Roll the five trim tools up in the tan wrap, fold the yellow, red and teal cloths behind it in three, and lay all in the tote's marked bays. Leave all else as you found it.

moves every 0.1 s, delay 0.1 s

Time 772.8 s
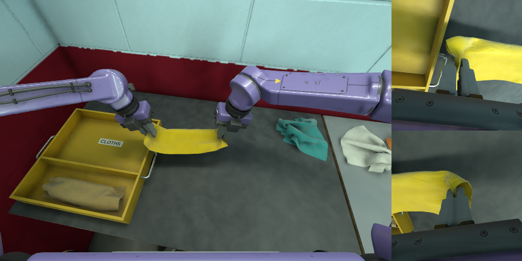C554 R521626335480598500598520501004e603551294 L464626336530596500596470500010e388550282 E500554

B500500554
B500500539
B500500521
R503500499 L502499501
L503499501
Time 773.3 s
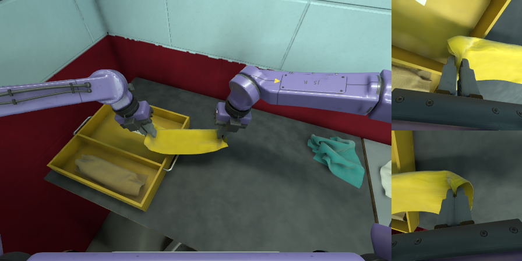C554 R521626335480598500598520500004e603551294 L464626336530596500596470501010e388550282 E500554

hold
hold
hold
hold
hold
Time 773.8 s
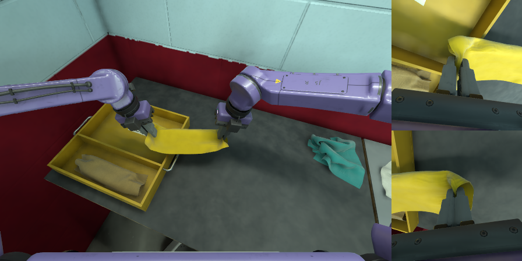C554 R521626335480598500598520500004e603551294 L464626336529596500596471501010e388549283 E500554

hold
R494500503500501500500 L495500505501501501500
R487500506501503499500 L487501511
R476501512502505498500 L477501521503503502500
R467502517503508497500 L468502530504504503500
